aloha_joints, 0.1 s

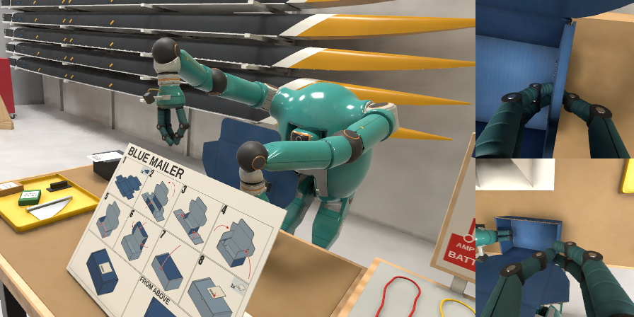R joints 119 36 -56 31 -93 104 -70, 674 -144 238, -1 19 -98, 5 -98 -19, 0, tips 0 -7 143, 12 4 146, -12 3 146. L joints 102 26 -55 34 -104 101 120, 627 123 32, -21 -1 -98, -4 100 0, 3, tips 0 11 143, 12 -8 144, -12 -10 146. Torso joints 400. Base. Camera 1250 510 465, -77 -57 -29, -62 78 10
[1.773, 0.453, -0.962, 0.592, -1.814, 1.766, 2.094, 0.02, 0.000, 0.011, 0.143, 0.012, -0.008, 0.144, -0.012, -0.010, 0.146, 2.078, 0.628, -0.973, 0.542, -1.617, 1.815, -1.216, 0.00, 0.000, -0.007, 0.143, 0.012, 0.004, 0.146, -0.012, 0.003, 0.146, 0.400, 0.000, 0.000, 0.000]

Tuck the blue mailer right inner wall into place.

[1.763, 0.453, -0.967, 0.593, -1.821, 1.754, 2.099, 0.00, 0.000, -0.005, 0.135, 0.012, 0.004, 0.139, -0.012, 0.004, 0.139, 2.022, 0.672, -0.958, 0.695, -1.604, 1.796, -1.110, 0.00, 0.000, -0.007, 0.144, 0.012, 0.003, 0.146, -0.012, 0.002, 0.146, 0.400, 0.000, 0.000, 0.000]
